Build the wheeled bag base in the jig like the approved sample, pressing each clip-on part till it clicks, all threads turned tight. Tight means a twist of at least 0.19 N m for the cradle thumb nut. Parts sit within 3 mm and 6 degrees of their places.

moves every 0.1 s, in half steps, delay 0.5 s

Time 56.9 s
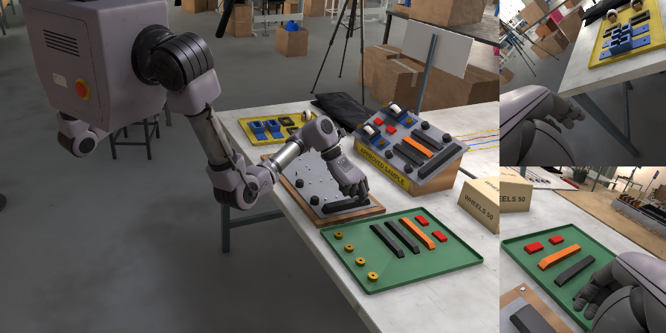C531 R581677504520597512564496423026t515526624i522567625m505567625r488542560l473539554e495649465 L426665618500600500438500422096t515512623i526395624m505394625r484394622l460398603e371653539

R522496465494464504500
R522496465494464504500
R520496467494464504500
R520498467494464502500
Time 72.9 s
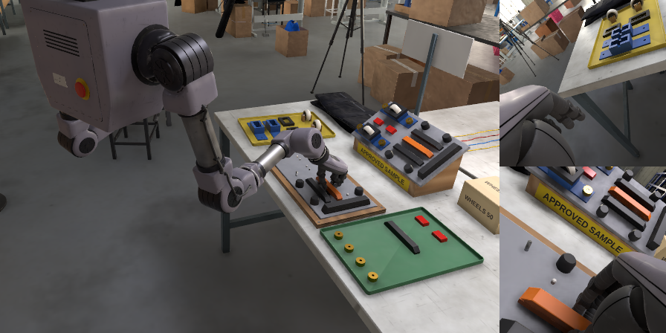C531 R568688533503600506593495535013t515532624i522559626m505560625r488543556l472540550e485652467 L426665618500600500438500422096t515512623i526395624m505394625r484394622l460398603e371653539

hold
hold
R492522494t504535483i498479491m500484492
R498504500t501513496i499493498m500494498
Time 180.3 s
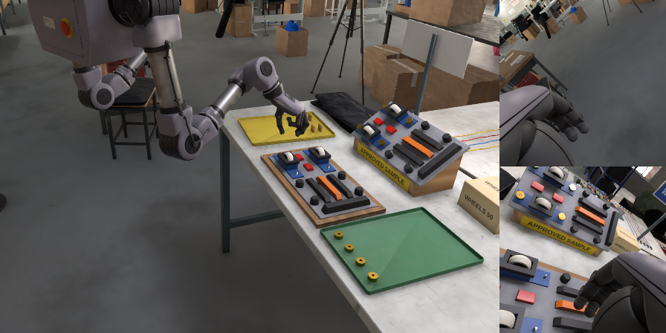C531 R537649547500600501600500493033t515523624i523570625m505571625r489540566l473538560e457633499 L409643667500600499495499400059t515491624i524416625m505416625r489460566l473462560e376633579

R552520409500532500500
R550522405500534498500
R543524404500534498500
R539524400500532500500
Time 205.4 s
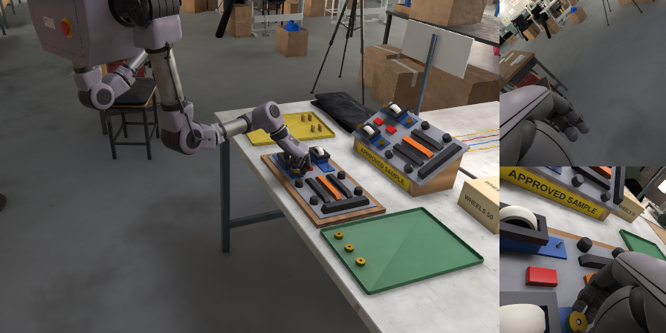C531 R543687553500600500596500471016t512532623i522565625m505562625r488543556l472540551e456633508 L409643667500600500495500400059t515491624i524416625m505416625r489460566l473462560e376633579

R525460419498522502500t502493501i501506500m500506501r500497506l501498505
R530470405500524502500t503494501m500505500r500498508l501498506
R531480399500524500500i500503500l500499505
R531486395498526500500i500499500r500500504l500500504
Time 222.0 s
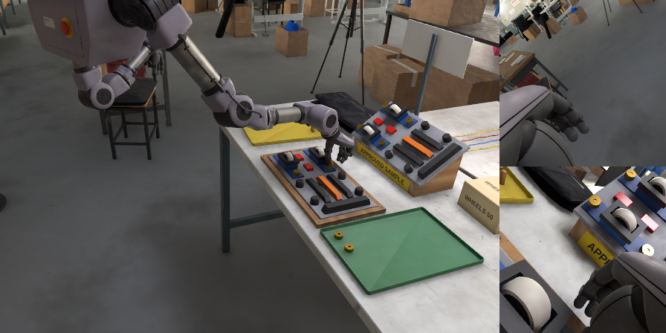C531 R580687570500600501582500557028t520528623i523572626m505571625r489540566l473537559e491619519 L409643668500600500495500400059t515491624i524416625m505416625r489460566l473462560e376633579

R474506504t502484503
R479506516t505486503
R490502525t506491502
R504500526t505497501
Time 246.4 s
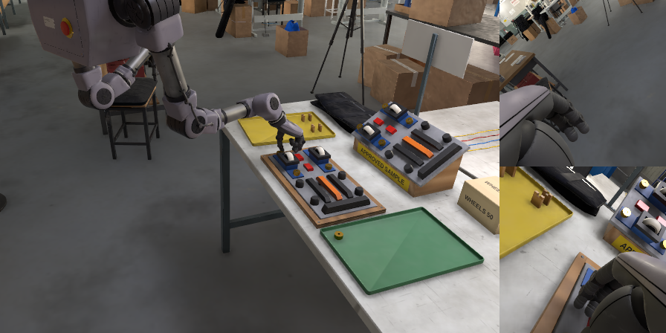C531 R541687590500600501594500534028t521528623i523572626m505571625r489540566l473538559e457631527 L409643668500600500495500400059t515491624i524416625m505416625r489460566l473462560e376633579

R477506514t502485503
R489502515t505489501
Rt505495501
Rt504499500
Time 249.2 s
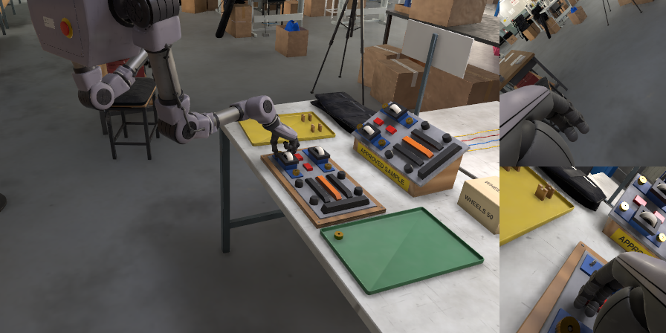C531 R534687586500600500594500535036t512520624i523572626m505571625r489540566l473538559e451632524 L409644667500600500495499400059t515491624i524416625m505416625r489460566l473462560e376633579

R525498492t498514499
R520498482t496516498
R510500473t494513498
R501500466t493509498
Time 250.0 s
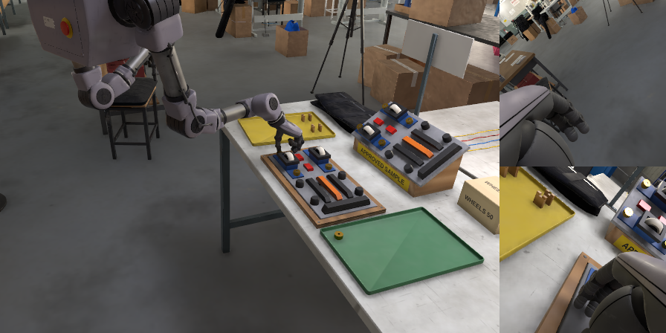C531 R540687591499600501594500534037t523520625i523572626m505571625r489540566l473538559e457630528 L409643668500600500495500400059t515491624i524416625m505416625r489460566l473462560e376633579

R472506507t498485503
R475504512t501485503
R473504509500494502500t503482503
R468504503500488502500t504481503
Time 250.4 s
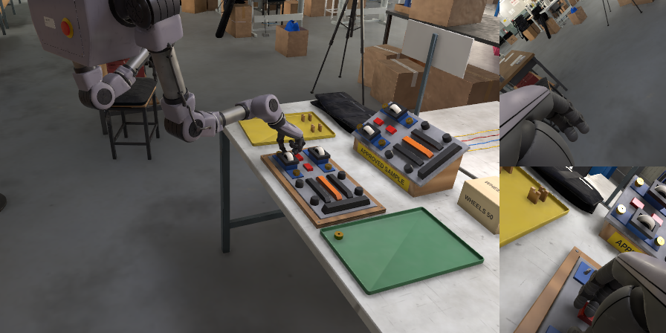C531 R539686586501600500594499534021t516535622i523572626m505571625r489540566l473538559e455632524 L410643667500600500495500400059t515491624i524416625m505416625r489460566l473462560e376633579

R472506501500478502500t507485502m500499500
R492500497500466500500t505499500
R502498496500452500500t504506500
R500500498500444500500
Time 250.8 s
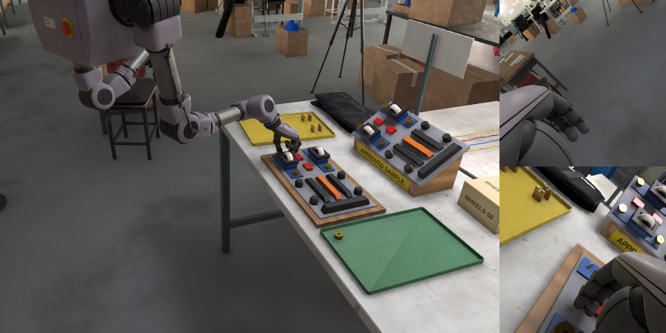C531 R536687586501600500594499535024t507533622i523572626m505572625r489540566l473538559e452632523 L410643667500600500495500400059t515491624i524416625m505416625r489460566l473462560e376633579

R500500500502440500500t501505500
R500500500502442500500
R502498500500464500500
R500500500500488502500
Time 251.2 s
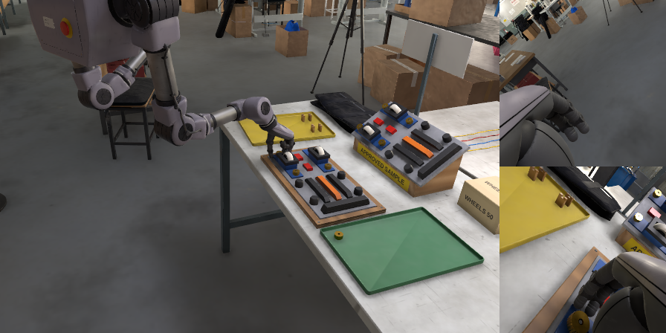C531 R531687586500600500587500550042t513514625i523572626m505571625r489540566l473538559e450633520 L409643668500600500495500400059t515491624i524416625m505416625r489460566l473462560e376633579

hold
R500500500500500500500
Rt500503500i500498500m500499501
R500496500t500506500i499494500m500496501
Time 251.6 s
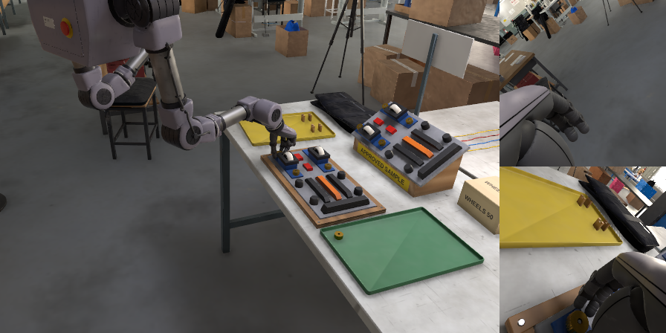C531 R531687586501600500558500582035t515521625i523572626m505571625r489540566l473538559e456633514 L409643667500600500495500400059t515491624i524416625m505416625r489460566l473462560e376633579

R500496500m500495500
Rt500506500i499494500m500494500
R502502500t500506500i499494500m500494500
Rt500505500i500499500m500494500
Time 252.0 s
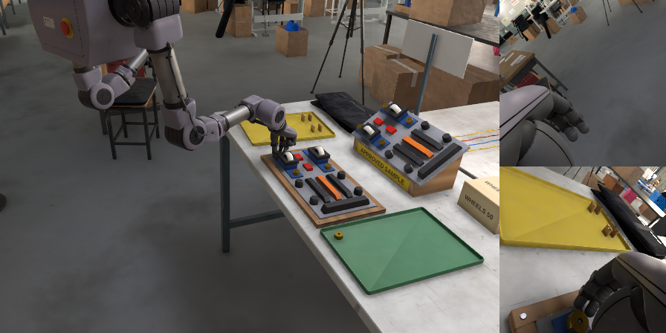C531 R531687586500600500553500585035t515521625i523572626m505571625r489540566l473538559e458633513 L409643667500600500495500400059t515491624i524416625m505416625r489460566l473462560e376633579

R500502498m500494499
Rt500503499i500496499m500498499
Rt501518494i499488497m500492496r500500499l500500499
Rt503531487i498480494m500485493r500500497l500500497
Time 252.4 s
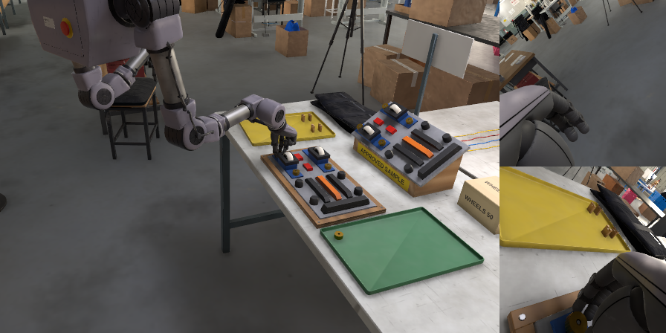C531 R531687586500600500553500585023t515528625i522566626m505566626r489540566l473538559e458633513 L409643667500600500495500400059t515491624i524416625m505416625r489460566l473462560e376633579

R500500498500504500500t505540480i498476491m500480490
R500500498500522500500i498476490r500500497
R500500500500542500500t505540479m500480489r500500497l500500498
R500500500500554500500i498476490l500500498
R500500500498554500500t508540479m500479489r500500497l500500498
R500500498498554500500t511540479r500501497l500501498
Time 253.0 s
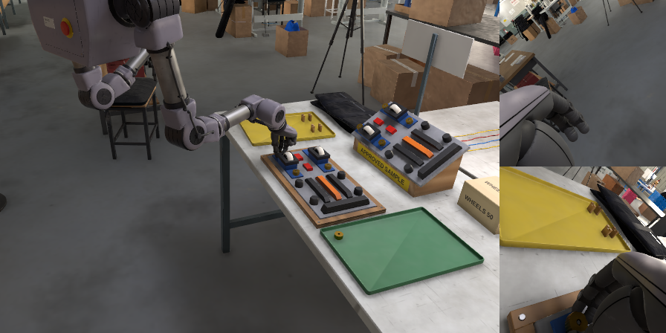C531 R531687586500600500553500585016t515532624i522564626m505562625r489540565l473538558e458633513 L409643668500600500495500400059t515491624i524416625m505416625r489460566l473462560e376633579

R502500498500554500500
R502500498500556500500t514540479i498478491r500501498l500501498
R502500498498552500500
R500500496498540500500i498479491r500501498l500501498
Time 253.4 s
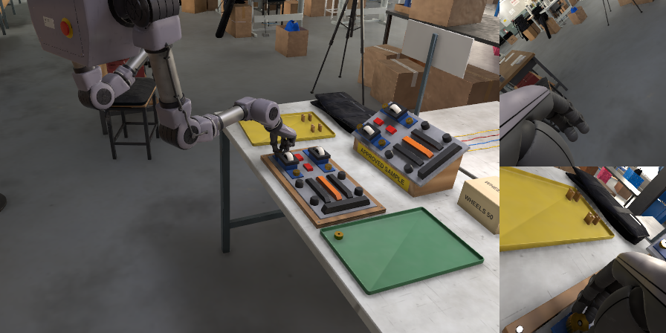C531 R531687586500600501574500568015t511532624i522563625m505562625r489540561l473538555e453633517 L409643668500600500495500400059t515491624i524416625m505416625r489460566l473462560e376633579

R500500496498526500500t515541478
R500500500500520500500
R498500502500520500500t514540478i498476490m500482490r500501500l500501499
R498500502500520500500
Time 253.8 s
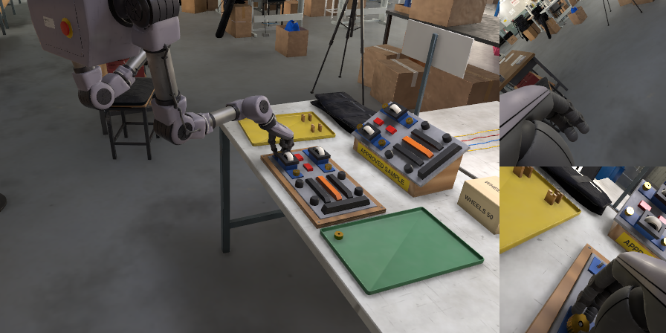C531 R531687586500600501594500534015t509532624i522562625m505563625r488541558l473539553e448632523 L409643668500600500495500400059t515491624i524416625m505416625r489460566l473462560e376633579

R498500502500518500500
R500500502500512500500t516540478
R500500500500496500500
hold
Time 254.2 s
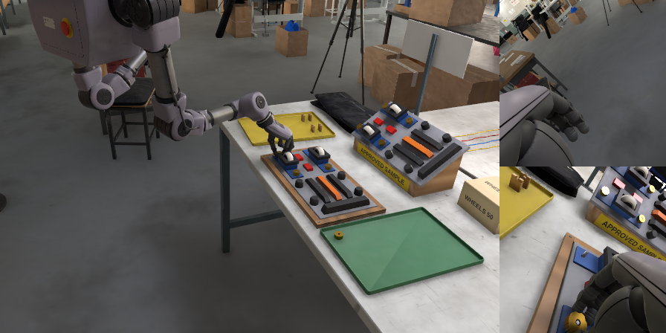C531 R531687586500600500599500512014t510533624i522563626m505560625r488542556l472539551e448632527 L409643667500600500495500400059t515491624i524416625m505416625r489460566l473462560e376633579

Rt517540478m500482491
hold
hold
R498498502t511526490i499484495m500490495
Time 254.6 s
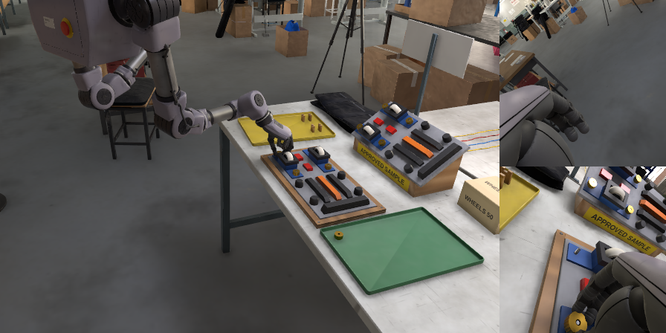C531 R531687586501600500600499500013t509533624i522563626m505560625r488543556l472540550e448631529 L409643667500600500495500400059t515491624i524416625m505416625r489460566l473462560e376633579

Rt501505499i500497499m500500499
R501496510t496498500i500499499m500510504
R501494510t496497500i500498499m500511505
R501484510t498497500i500498499m500512505
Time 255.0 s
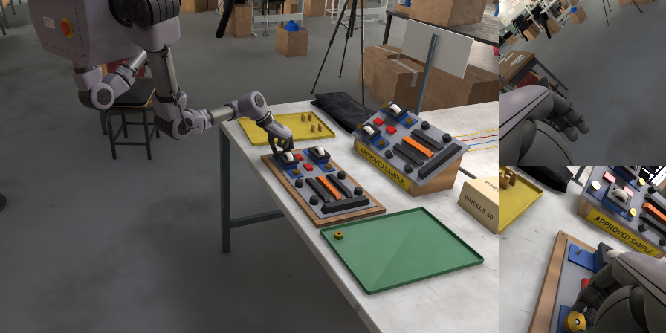C531 R532687586501600500600499504013t512533624i522564626m505559625r488543556l472540550e448631529 L409643667500600500495500400059t515491624i524416625m505416625r489460566l473462560e376633579

R503468508t499497500
R506444495500506500500t500495500i500501499m500513503
R510422477500512500500t501496501i500501500m500507502r500499504l500499503
R517426446500516500500t503495501i500504500m500507501r500498506l501498505
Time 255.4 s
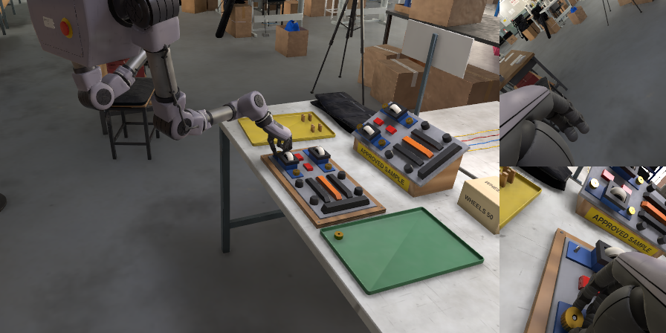C531 R531687585501600500600499504010t513534624i522567626m505550620r488543556l472540550e447631528 L409644667500600499495499400059t515491624i524416625m505416625r489460566l473462560e376633579

R523440422498518502500t503494500i500505500m500506500r500497507l501498506
R528458407498518502500i500503500m500504500r500499505l500498505
R531472401500518500500t501497500i500501500r500499504l500499504
R533488395500518500500
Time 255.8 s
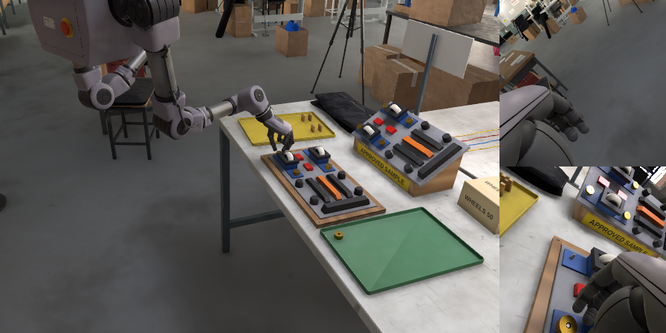C531 R532680585501600500600499502019t511530624i522566625m505562624r488543556l472540550e447631529 L409643668500600500495500400059t515491624i524416625m505416625r489460566l473462560e376633579

R532496393498518500500r500500502
R533500395498518500500l500500501
R531502397498518500500
R533504395500520500500
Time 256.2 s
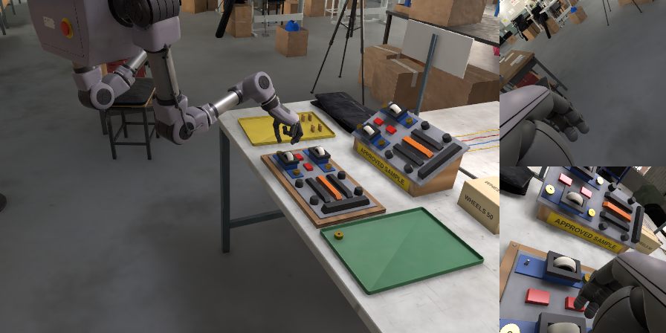C531 R536667570500600500599500489032t514524624i523571625m505570625r489540563l473538557e450633521 L409643667500600499495499400059t515491624i524416625m505416625r489460566l473462560e376633579

R532506393500520500500
R533506397498518500500
R531508395498518500500
R531510395500518500500
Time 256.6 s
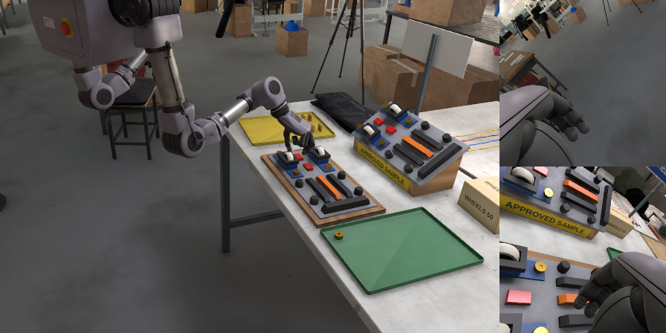C531 R543665548500600500597500476033t514523624i523571625m505570625r489540566l473537559e459633500 L409643667500600499495499400059t515491624i524416625m505416625r489460566l473462560e376633579

R531512395500518500500
R533512397500518500500
R533514397500518500500
R531520399500518500500
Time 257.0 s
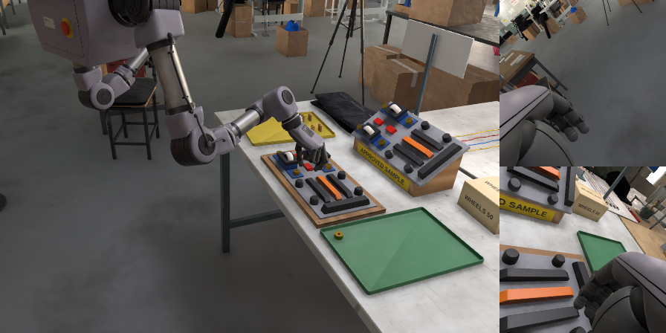C531 R550666525500600500593500462033t514523624i523571625m505570625r489540566l473537559e469625476 L409643667500600499495499400059t515491624i524416625m505416625r489460566l473462560e376633579

R529526399498518500500
R524536415498518500500
R518544436500514500500
R509542465500508500500
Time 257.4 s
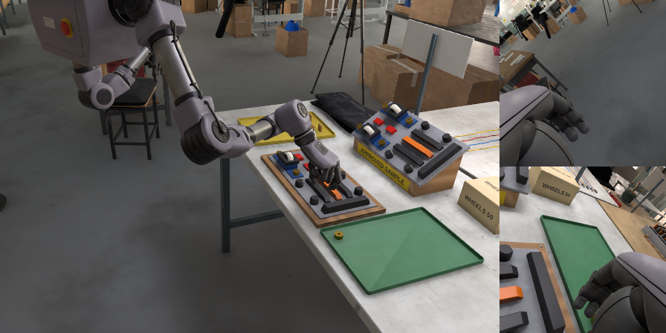C531 R557669502500600500587500450033t514523624i523571625m505570625r489540566l473537559e479609455 L409643667500600499495499400059t515491624i524416625m505416625r489460566l473462560e376633579

R503530486
R500514500
hold
hold
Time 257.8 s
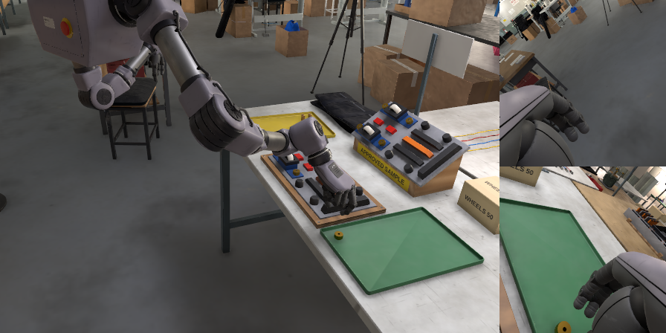C531 R564674481500600500579500439033t514523624i523571625m505570625r489540566l473537559e485597447 L410643667500600499495499400059t515491624i524416625m505416625r489460566l473462560e376633579

R500500502
R500504502
R504520502
R508536503
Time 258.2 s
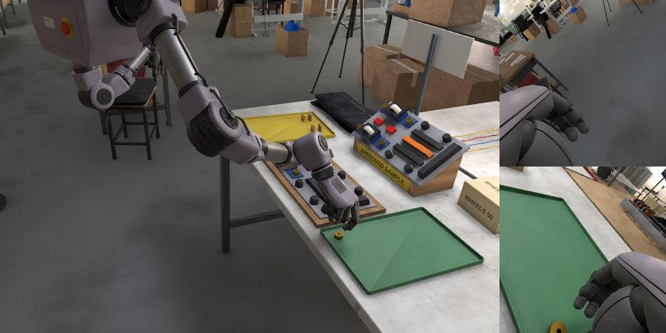C531 R565681477500600500577500436033t514523624i523571625m505570625r489540566l473537559e482601450 L409643668500600500495500400059t515491624i524416625m505416625r489460566l473462560e376633579

R505544506
R502542504t501502500i500498500m500498500
R500532500t501506500i500495500m500495500
R498518500i500495500m500495500
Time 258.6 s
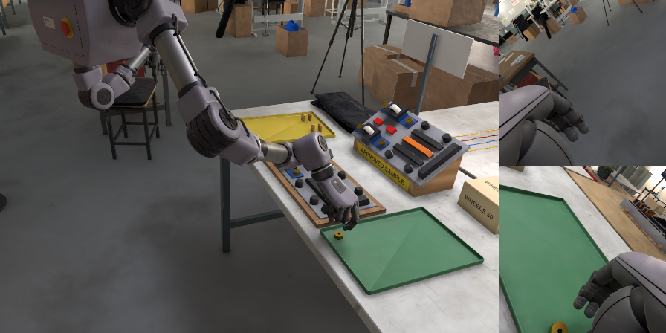C531 R565681477500600500577500436033t514523624i523571625m505570625r489540566l473537559e482602450 L409643667500600500495500400059t515491624i524416625m505416625r489460566l473462560e376633579

R500508500t500505500i499495500m500495500
Rt500505500i499495500m500495500
Ri499495500m500495500
Rt500499500i499494500m500500499
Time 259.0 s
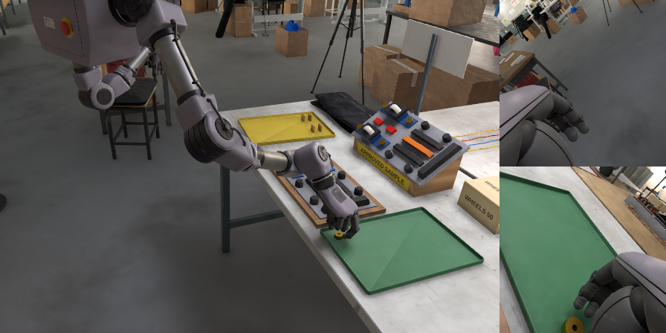C531 R567690478499600500577500436032t515523624i523570625m505570625r489540566l473537559e480610458 L409643667500600500495500400059t515491624i524416625m505416625r489460566l473462560e376633579

Rt500505498i500498499m500498498
Rt501513496i500496498m500495497r500500497l500500498
Rt501515496i500496498m500494498
R500488500r500500497l500500497
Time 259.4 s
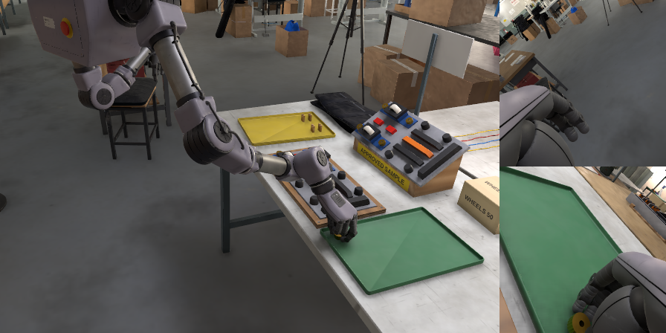C531 R567692478500600500577500436021t515529625i522565626m505564626r489540566l473537559e479612460 L409643667500600500495500400059t515491624i524416625m505416625r489460566l473462560e376633579

R500470504t501512497i500495498r500500497
R500452524500492500500t501511497m500493498r500500497l500500498
R499440550502484500500l500500498
R497446579502480500500r500500497l500500498
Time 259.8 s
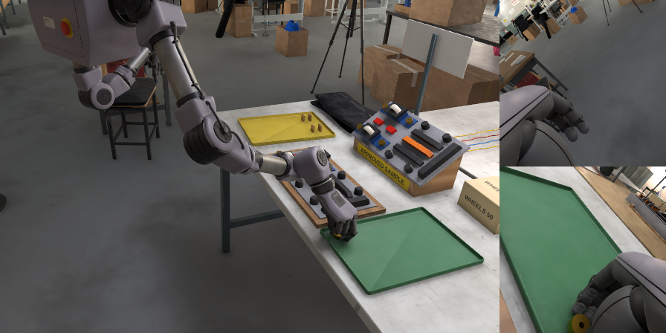C531 R567692478500600500577500436019t515529624i522563625m505563625r489540566l473537559e479612460 L409643667500600500495500400059t515491624i524416625m505416625r489460566l473462560e376633579

R497458597500478502500t501513496i500494498m500493497l500500498
R496470609500478502500t501515496i499493499m500492497r500501497l500501498
R498478609500478500500t502516495i499492498m500491496l500501498
R498482611500476500500r500501498l500501498
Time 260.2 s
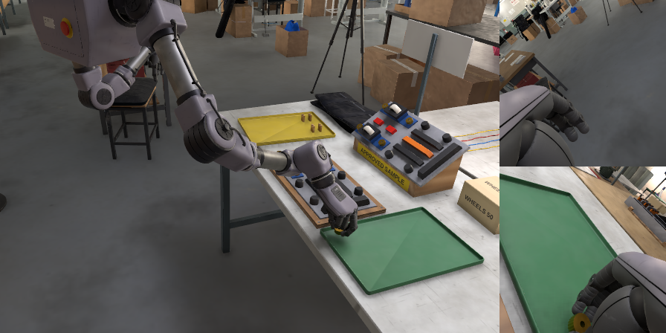C531 R566687480500600499578500438018t515530624i522563625m505564625r489540561l473537556e480609456 L409643667500600499495499400059t515491624i524416625m505416625r489460566l473462560e376633579

R496486609500476500500r500501499
R496488607500478500500t501516495r500501499l500501499
R496488611502478500500
R496488613502478500500
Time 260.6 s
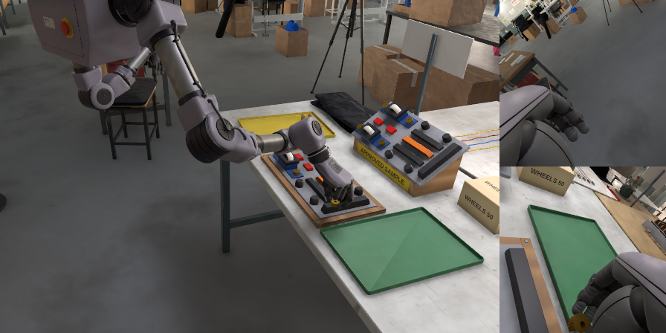C531 R565677499500600500587500451017t515530624i522562625m505563625r488540558l473538554e480612461 L409643668500600500495500400059t515491624i524416625m505416625r489460566l473462560e376633579

R496490609500478500500r500501499l500501499
R496492609500476500500
R496494607502476500500
R496494607502478500500
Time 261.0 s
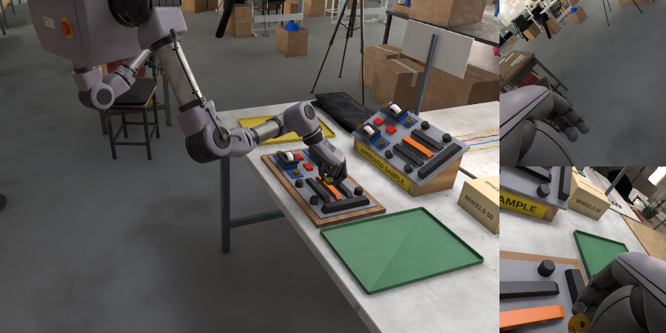C531 R564674522500600499594500466017t515530624i522562625m505563625r488542556l473539552e477623479 L409643667500600500495500400059t515491624i524416625m505416625r489460566l473462560e376633579

R496494611502478500500
R496498611500478500500
R498500609500478498500
R496506609502478498500
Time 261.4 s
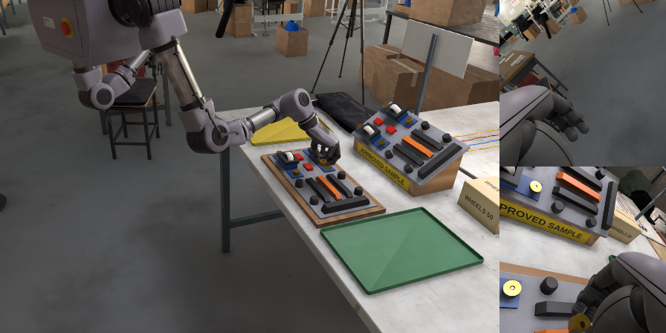C531 R563671547499600499599500483017t515530624i522562625m505563625r488543556l472540551e475628500 L409643668500600500495500400059t515491624i524416625m505416625r489460566l473462560e376633579

R495516605502478500500
R496534589502480500500
R498546568500482500500
R497542534500490500500
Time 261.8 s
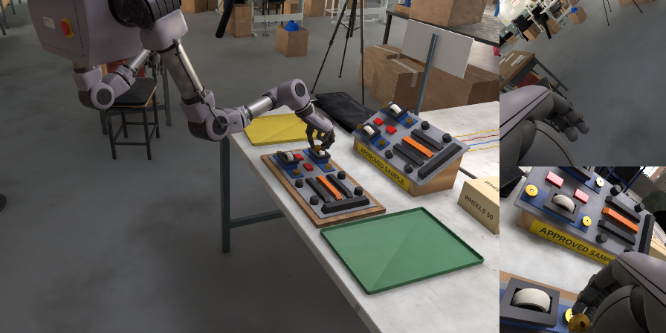C531 R562671570499600500600501500017t515530624i522562625m505563625r488543555l472540551e474628520 L409643667500600500495500400059t515491624i524416625m505416625r489460566l473462560e376633579

R499532510502496500500
hold
R502506496
hold
